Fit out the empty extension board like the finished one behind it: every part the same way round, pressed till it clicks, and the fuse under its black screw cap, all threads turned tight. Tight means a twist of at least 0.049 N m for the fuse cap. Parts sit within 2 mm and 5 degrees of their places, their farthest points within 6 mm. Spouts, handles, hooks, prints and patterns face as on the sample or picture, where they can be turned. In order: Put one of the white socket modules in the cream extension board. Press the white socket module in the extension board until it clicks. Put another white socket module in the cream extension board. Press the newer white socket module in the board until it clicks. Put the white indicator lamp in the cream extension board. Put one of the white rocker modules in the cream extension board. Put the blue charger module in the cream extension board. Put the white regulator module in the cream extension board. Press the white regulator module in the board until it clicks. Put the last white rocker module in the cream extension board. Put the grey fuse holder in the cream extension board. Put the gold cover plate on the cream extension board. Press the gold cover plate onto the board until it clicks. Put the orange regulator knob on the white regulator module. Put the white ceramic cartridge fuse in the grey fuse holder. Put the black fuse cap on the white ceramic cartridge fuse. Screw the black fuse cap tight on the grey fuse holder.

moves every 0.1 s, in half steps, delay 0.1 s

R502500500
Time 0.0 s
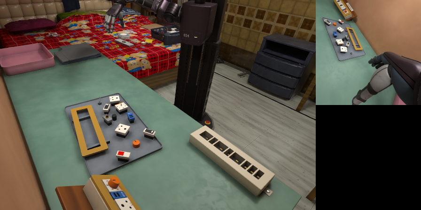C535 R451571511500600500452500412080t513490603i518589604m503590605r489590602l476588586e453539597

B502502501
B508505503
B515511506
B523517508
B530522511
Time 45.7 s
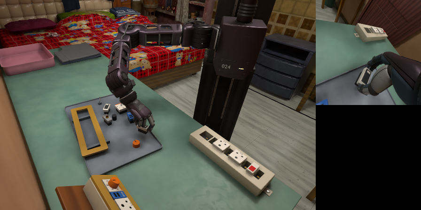C535 R491628394500600500588500453040t513513604i520566605m505566605r492534551l483533546e473565465

R502478500
hold
Rr500501498l500501499
hold
R504498499500502500500
R514488493500508500500
R527478481500518500500r500501499l500501499
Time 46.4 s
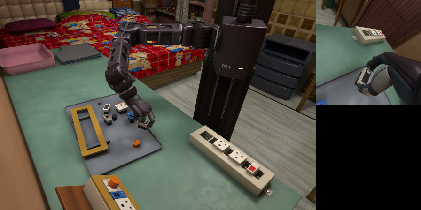C535 R491624394500600500588500452040t513513604i520566605m505566605r492535548l482534544e473564466

R549468464500534500500
R571464450500550502500
R585474441500560502500e505472468
R589488440500562500500
R589496442500562500500
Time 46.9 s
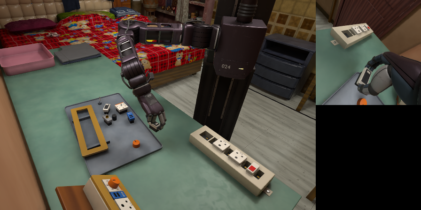C535 R504618384499600501568501427040t513513604i520566605m505566605r492536547l482535543e473561463

R590498447498562498500
R594500448498564500500
R600500447498568500500
R609498445498572500500
R612498448498574500500
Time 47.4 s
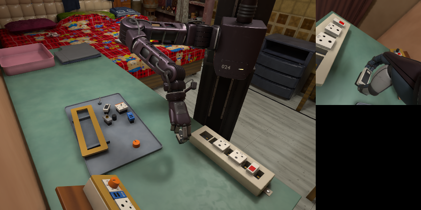C535 R527618371499600502520502402040t513513604i520566605m505566605r492536547l482535543e479556441

R615498452498574500500e602490359
R617498457498576500500e630468363
R620498462498574500500e657448378
R621498466498574500500e679442399
R615500471498570500500e685444427
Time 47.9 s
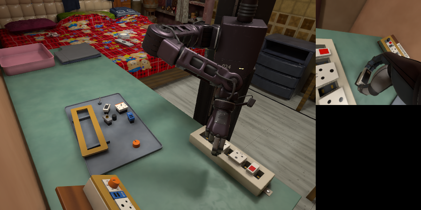C535 R555618359500600501458501409040t513513604i520566605m505566605r492536547l482535543e507551407

R599504478498560500500e666460454
R577510485500546500500e631482474
R547514492500526500500e579500487
R523514497500512500500e538506494
hold
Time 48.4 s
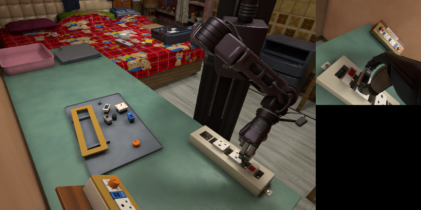C535 R578620353500600501422501437040t513513604i520566605m505566605r492536547l482535543e543543396

R502502500
hold
hold
R500508500
R500516500
R500516500
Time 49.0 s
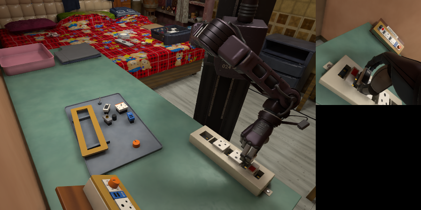C535 R578621353501600501421501439040t513513604i520566605m505566605r492536547l482535543e545544396

R502512502
R502510502
R502512502
R502510500
R502508502e497514497
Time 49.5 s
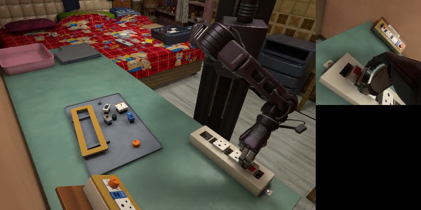C535 R578625353501600501421501439040t513513604i520566605m505566605r492536547l482535543e545547395

R502504502
hold
hold
R500508500500502498500
R500514502
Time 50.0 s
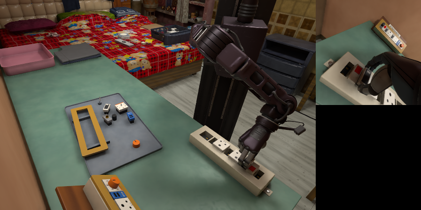C535 R578626353501600500421501439040t513513604i520566605m505566605r492536547l482535543e544548395

R500518502498502498500
R502514500e495520497
R502510500t502517497e497516497
hold
hold
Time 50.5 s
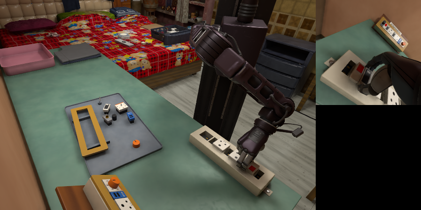C535 R578629353502600500420502440040t513513604i520566605m505566605r492536547l482535543e544552394

hold
Rt502513498i499493499m500494499
R502496500t501504500i500498500m500498500
R502482500t500499500i500501500m500501500
R503468503t500497500i500503500m500503500e503472505
R514472511500500502500t500495500i500505500m500505500e515468506
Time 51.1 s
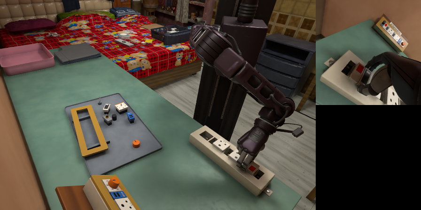C535 R578629353502600500420502440042t513512604i520567606m505567605r492536547l482535543e543551394

R526488520t500494500i500506500m500505500r500500503l500500501e530478503
R532502524501500504500t500496500i500504500r500499503l500498505e534488502
R530504521r500500504l500499503e534490502
R519508515500500502500r500499504l501498503e523500499
R508512508r500500503l501499502e509508498
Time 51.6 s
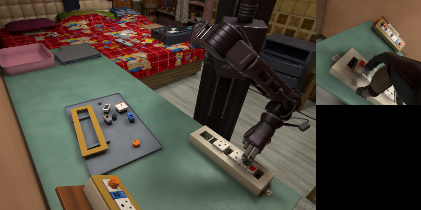C535 R584626357500600500420500439054t513506604i520573606m505572605r492535551l482533546e550546395

R502516502l501499502e501516496
R500518500r500500502
R502524502l500500501
R502528502
R500528502r500499501l500500501
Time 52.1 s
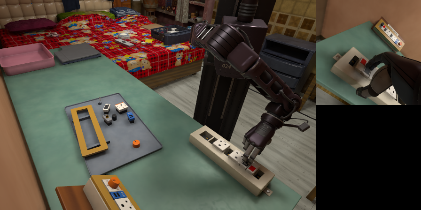C535 R585627358499600498420497440054t513506604i520573605m506573604r492535554l482532549e551547395

R500524500i500499500m500500502
R500506500l500501501
R500488500m499500502e491484504
R500486500
R500488502
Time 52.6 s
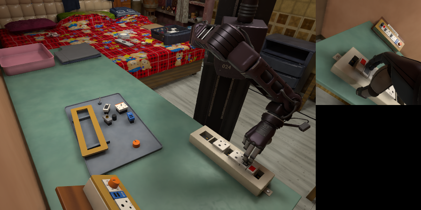C535 R584626358499600499420499439054t513506604i520573605m505573606r492534555l482533550e552547395

hold
Rm501500499
R502500500
R502496500t500492500i500508500m500508499
R502488500m500508500
R500482500
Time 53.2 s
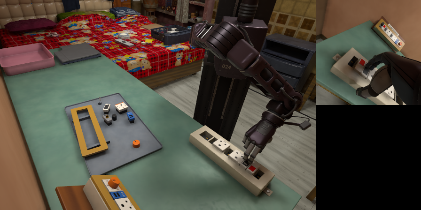C535 R585625358500600500420500439058t513504605i520574605m505575605r492534555l482533550e551545395

R500480502e499480506
R502486502
R502498502
R502510500
R500514500
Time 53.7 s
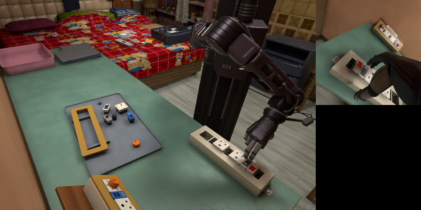C535 R585622358500600500420500439070t513498604i520580605m505581605r492534555l482533550e551542396

R500512500
hold
hold
R502500502
hold
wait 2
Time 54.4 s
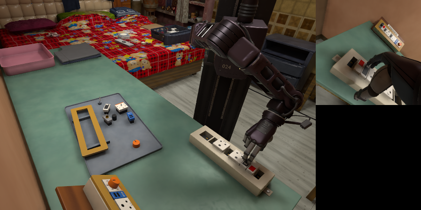C535 R584624358500600500420500439070t513498604i520580605m505581605r492534555l482533550e551544396

B497499495
B488498481
B478497463
B470495449
B467495445
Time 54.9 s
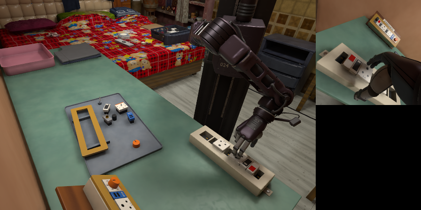C535 R576624365500600500416500446070t513498604i520580605m505581605r492534555l482533550e547544403

B469495450
B479497464
B490499483
hold
hold
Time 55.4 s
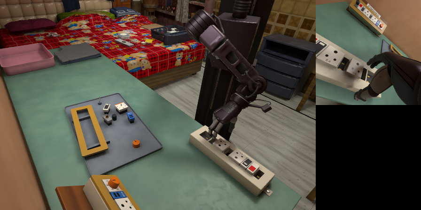C535 R563624381500600499410500457070t513498604i520580605m505581605r492534555l482533550e539544424

hold
hold
hold
hold
hold
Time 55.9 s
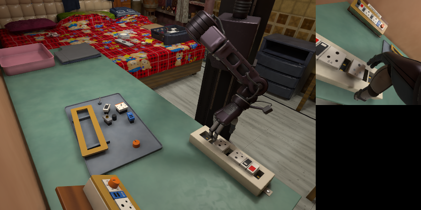C535 R564624380500600500410500457070t513498604i520580605m505581605r492534555l482533550e539544423

R486494507500492500500e474498506
R465490517500482500500e443496516
R430490529500464500500e410482533
R401492539500450500500e387464556
R378494548500438500500e369460581
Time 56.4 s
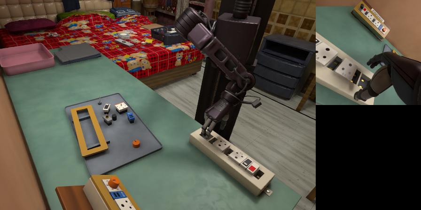C535 R554623383500600500419500442070t513498604i520580605m505581605r492534555l482533550e529543427

R370498557500432500500e350482607
R367500560502430498500e333520640
R367500560502430498500e339554668
R364500557500430500500e367564687
R367498554500430502500e411548675
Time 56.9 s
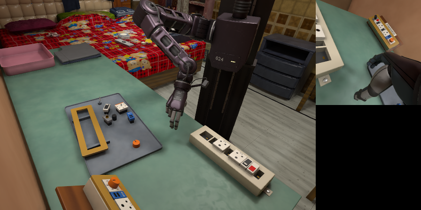C535 R524623396501600501460501408070t513498604i520580605m505581605r492534555l482533550e491543456

R389498545500442502500e454518629
R418498535498456502500e485490576
R432500528500462500500e495482550
R433498526500464502500e495496542
R429500525500464502500e489526547
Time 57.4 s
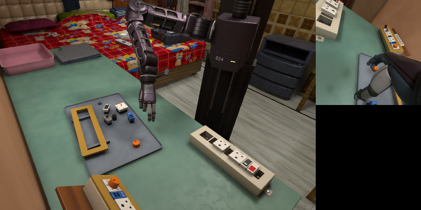C535 R496623407500600501509501400070t513498604i520580605m505581605r492534555l482533550e479546485

R428504527500464502500e486556552
R432508530500462500500e487570546
R443510526500466500500e493554531
R456512521500472500500
R475510511500482502500
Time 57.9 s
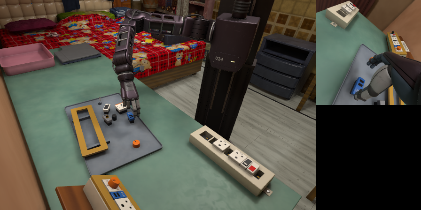C535 R479624414500600500537500407070t513498604i520580605m505581605r492534555l482533550e476558496

hold
hold
hold
hold
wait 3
R502512498t500505500i500494500m500495500
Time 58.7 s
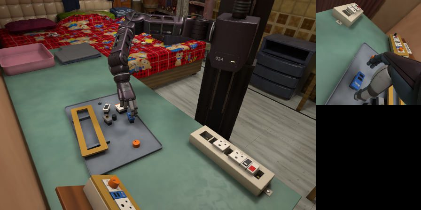C535 R477625414500600500542500409070t513498604i520580605m505581605r492534555l482533550e476560496

R502526498
R502532498t500505500i500494500m500495500
R502530500t500505500i500494500m500495500
R502524500t500505500i500494500m500495500
R502516500t500505500i500494500m500495500
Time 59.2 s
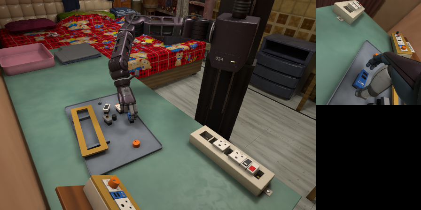C535 R477631414500600500542500409057t513504604i520573605m505574605r492534555l482533550e476562495

R502508500t500505500i500495500m500495500
Rt500505500i500495500m500495500
Rt500505500i500495500m500495500
Rt499500500i500498500m500495500
Rt500499500i500501500m500495500
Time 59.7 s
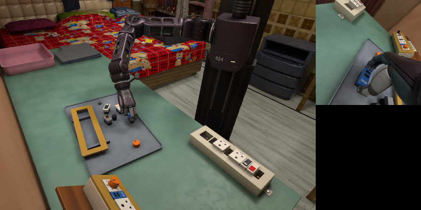C535 R477634414500600500542500409043t513510604i520565605m505567605r492534555l482533550e476563494

Rt500503500i500499500m500499500
Rt501511499i500496500m500498499r500500499l500500499
Rt501518498i499492499m500495498r500500497l500500498
Rt501518498i499492499m500492498l501500498
Rt501518497i499490498m500491498l501500498
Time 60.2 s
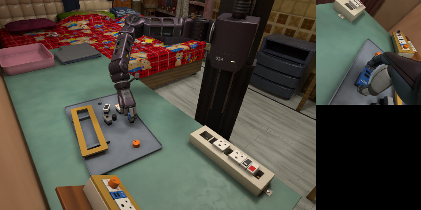C535 R477634414500600500542500409041t513512604i520565605m505565605r492534554l482533549e476563494

Rt501517497r500500498l501500498
R502490500r500500498l500500498
R502476500r500500498l500500498
R502460500
R504454501r500500498l500500498
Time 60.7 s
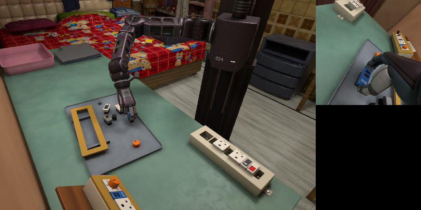C535 R477632414500600500542500409040t513512605i520564605m506564605r492534551l482533546e476563495

R502460500
hold
Rr499501499l500501499e500492498
hold
hold
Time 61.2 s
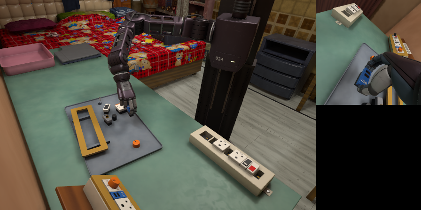C535 R477625414500600500542500409040t513512605i520564605m506564605r492534549l482534544e476560496

Ri499491499r500501499l500501499
R506496499500502500500
R518488494500508500500
R534478487500516500500
R559470475500528500500
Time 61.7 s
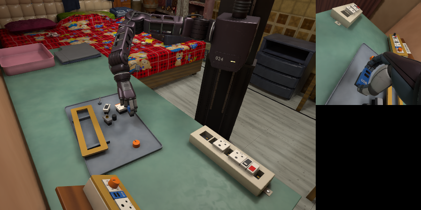C535 R477624414500600500541500409040t513512605i520564605m506565605r492535548l482535543e476559496

R579468467500538500500
R591474461502542498500e506464463
R593486460502544498500e505488452
R593496460500546500500e505512444
R605498454498552500500e513516417
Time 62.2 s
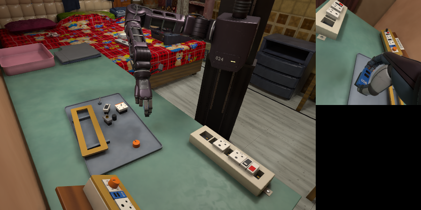C535 R496618406500600502511502401040t513512605i520564605m506565605r492535547l482535543e477552489

R619498447498560500500
R631496440498564500500
R637498439498566498500e578484337
R635498440498566498500e614458333
R632498442500566500500e649436343
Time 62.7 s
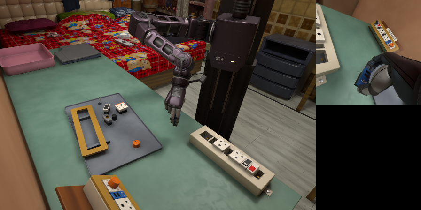C535 R526618393501600501462501407040t513512605i520564605m506565605r492535547l482535543e487553459

R623502448500560502500e660442372
R609506455498554502500e661454403
R579510467498538500500e619480439
R550512481498522500500e565508466
R524512493500510500500e524520483
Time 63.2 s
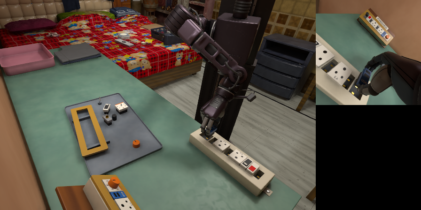C535 R554619380501600500423501436040t513512605i520564605m506564605r492535547l482535543e523541429

R508506500500504500500
hold
hold
hold
R502508500
R503516503498500498500
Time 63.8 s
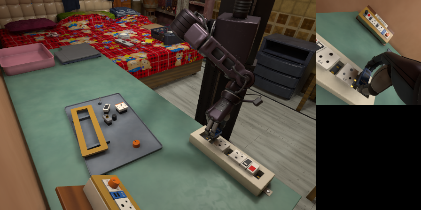C535 R557621379501600500420501439040t513512605i520564605m506565605r492535547l482535543e526544427

R503518503
R502514502
R502512500
R502510500e498514498
R502510500e494518499
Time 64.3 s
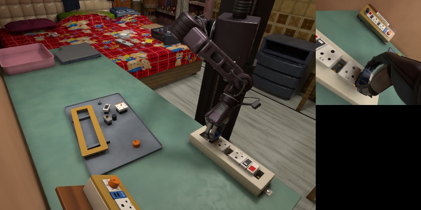C535 R557624379502600499420501439040t513512605i520564605m506565605r492535547l482535543e526546427

R502508500e496512499
hold
hold
hold
R502506502496500499500
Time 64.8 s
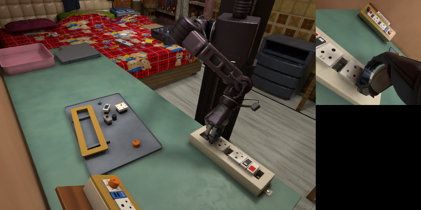C535 R557626379502600499420501439040t513512605i520564605m506565605r492535547l482535543e525549426

R502514502495500497500e500500500
R502518502e500506498
R502516500e498514498
Re496514499
hold
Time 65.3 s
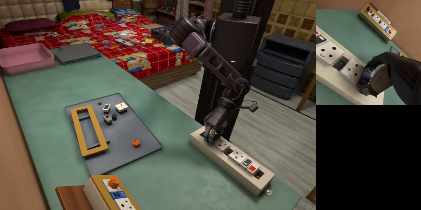C535 R557629379503600497420501439040t512512604i520564605m506565605r492535547l482535543e525550426

R502506500
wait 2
R502502500t501509499i500495499m500496499
R502496500t500500501i500499500m500499500
R502482500t500498500i500502500m500502500e506480501
R503470503t500496500i500504500m500504500
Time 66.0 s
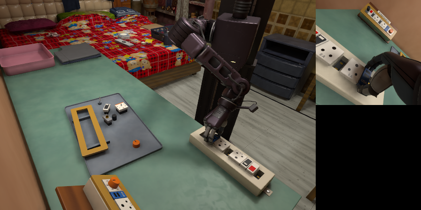C535 R557629379504600497420501439041t512511605i520565605m506565605r492535547l482535543e525550426

R514476509502500502500t500494499i500508500m500508500r500500501l500500501
R527490518503500505500t500496500m500506500l500500503
R533502524505500505500t500498500i500504500r500499505l500499503
R533504524505500505500t500501500r500499504l501498504
R525510516l500499503
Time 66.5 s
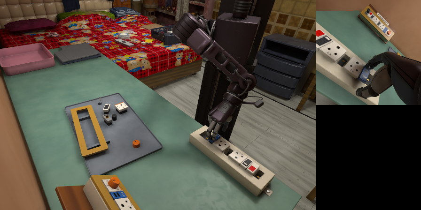C535 R561625383501600499420500440058t512505605i520573605m506579605r492534551l482534546e528546426

R513516507m499493500r500500502
R503520503l500500501
R502524502i500499500m500496500r500500502l501500501
R502524500m500496500
R502528502i500499500r500500502l500500501
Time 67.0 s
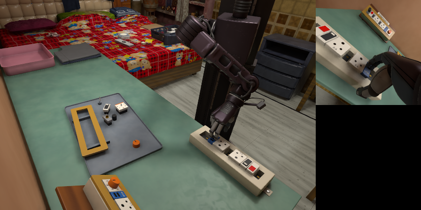C535 R563627384499600499420499439054t512506604i520573605m505573604r492534554l482533549e531548425

R502530502
R502526500m500496501
R502506500m500496502
R502488500i500498501e497482505
R500486500
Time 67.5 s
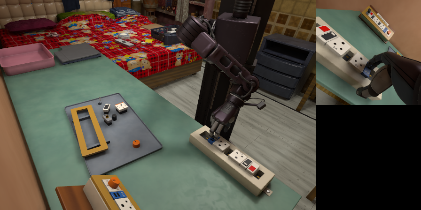C535 R564627384498600499421498439054t512506604i520573605m505573605r492534555l482533550e531549424

Ri500499500m500498500
Ri500501500m500502500
hold
Rm500502500
R493496505500498500500t500492500i500508500m500509499
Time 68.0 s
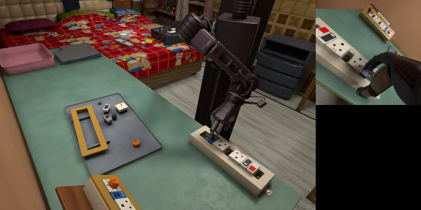C535 R564625384500600500420500439053t512506604i520573606m505572606r492534555l482533550e531546425

R479488512500490500500
R451484524500478500500e446464531
R417484541500462500500e418448553
R390488553500450500500e388450579
R375494562500442500500e359478607
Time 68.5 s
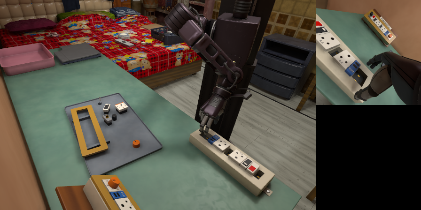C535 R551623390500600500434500425069t512498604i520580606m505580605r492534555l482533550e521540431

R372498565502440498500e339522640
R370500567502440498500e339552675
R368500566500440500500e367566695
R366500566500440502500e408560698
R378500560500444502500e450534667
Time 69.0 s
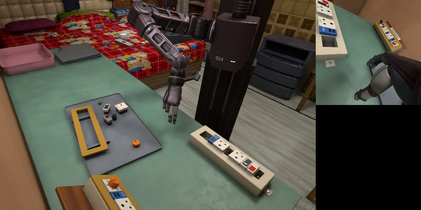C535 R518622406501600501480501402069t512498604i520580606m505580605r492534555l482533550e484545468

R399500549500452502500
R417498539500458502500
R422498536500462502500e497508567
R420498535500464502500e494538562
R420500537500464500500e494552560
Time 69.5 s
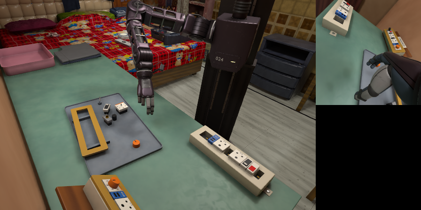C535 R493622417500600500519501402069t512498604i520580606m505580605r492534555l482533550e477549497

R419500539500460500500e497552542
R412504544500456500500e498544526
R401508547500450502500e498532508
R417512541500458502500
R442514528498470502500
